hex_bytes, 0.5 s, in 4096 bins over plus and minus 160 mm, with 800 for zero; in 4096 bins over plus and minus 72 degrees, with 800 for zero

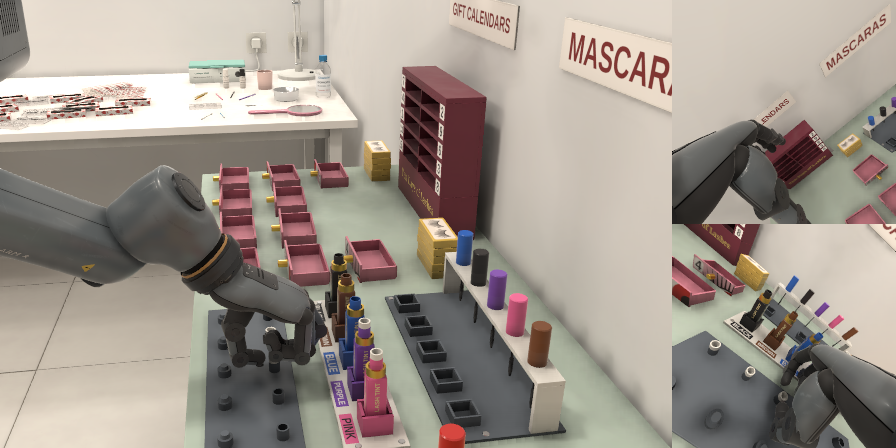R -65 438 637, 0 100 0, 99 0 16, 12, tips 18 26 108, 26 66 109, 6 44 75, -13 40 67. L -25 56 1043, 0 100 0, -99 0 -12, 96, tips 17 13 122, 29 -106 123, 6 -107 125, -18 -107 121. Base. Camera 448, 0 39 92, 100 0 0

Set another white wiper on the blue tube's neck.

8007FE81E800800800F2980083F80B8017BC7FE800800800800800800800800800800800800000800800800800800800800800800800800800800800800
